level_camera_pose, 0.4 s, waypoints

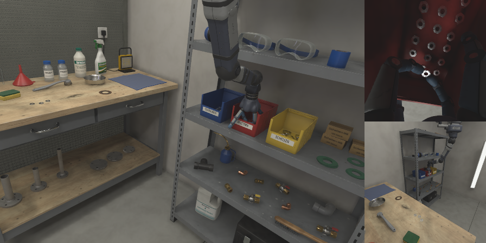R 388 502 1121, 10 99 11, 36 7 -93, 13, tips 0 -15 132, 94 0 143, 0 14 132, -103 0 138. Base. Camera 537, 4 42 91, 100 -9 0
R597625530510599511536507407013t500500500i500500500m500500500r500500500 B500500500

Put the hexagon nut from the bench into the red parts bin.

R596628530505600505541502409015t500499500m500501500
